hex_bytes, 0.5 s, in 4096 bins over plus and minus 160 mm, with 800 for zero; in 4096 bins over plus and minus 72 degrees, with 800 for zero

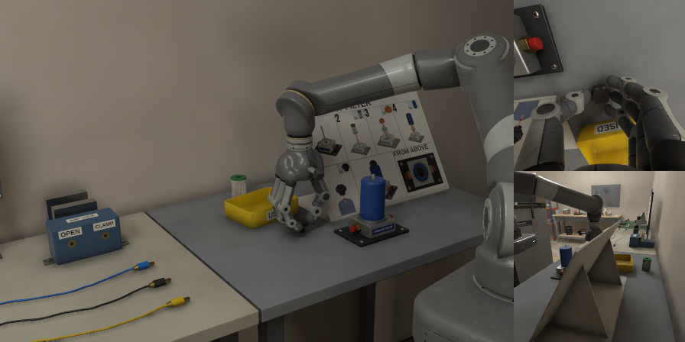R 89 567 1350, 1 100 1, -94 1 -35, 34, tips 0 -27 176, 30 20 177, 0 30 179, -30 20 177. Camera 607, -1 31 95, 100 3 0

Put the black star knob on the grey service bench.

7FA7FF83C800800800BB28007668168008418008008C2824800841800
